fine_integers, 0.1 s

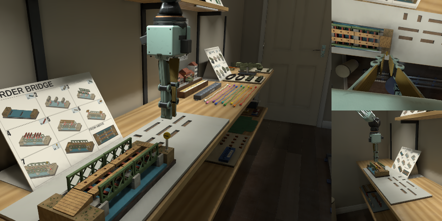R 822 315 198, 1 0 -100, -2 -100 0, 18. Camera 490 1019 430, 42 -86 -29, -90 -44 0
82247,31454,19756,-31371,239,-108,1805

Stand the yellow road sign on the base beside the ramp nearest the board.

80320,30724,23521,-31414,240,40,4694
